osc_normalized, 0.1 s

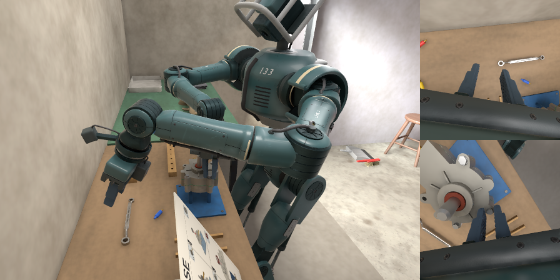R 338 137 138, -1 0 -100, -79 61 1, 15. L 615 254 221, 35 -23 -91, -53 -85 1, 38. Base. Camera 606 782 598, -34 -83 -44, -93 37 2

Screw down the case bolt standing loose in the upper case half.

[0.000, 0.000, 0.000, 0.000, 0.000, -0.058, 0.85, 0.000, 0.000, 0.000, 0.000, 0.000, 0.000, 0.32, 0.000, 0.000, 0.000]
